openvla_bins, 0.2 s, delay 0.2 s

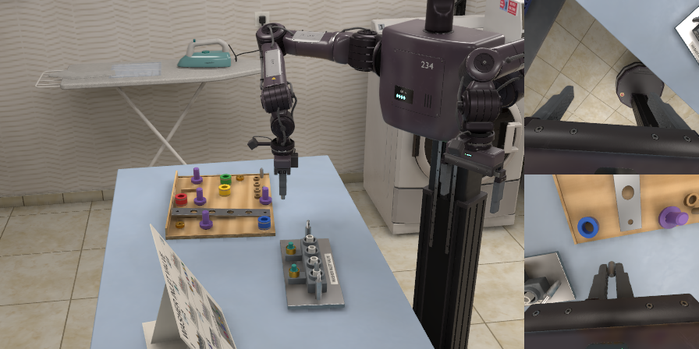R 61 45 2033, 2 91 42, 5 -42 91, 11. L 442 49 1470, 2 91 42, -67 -30 68, 110. Base. Camera 1861, -2 -91 -42

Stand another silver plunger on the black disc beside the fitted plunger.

136 143 94 128 128 128 18 128 128 128 128 128 128 255 128 128 128
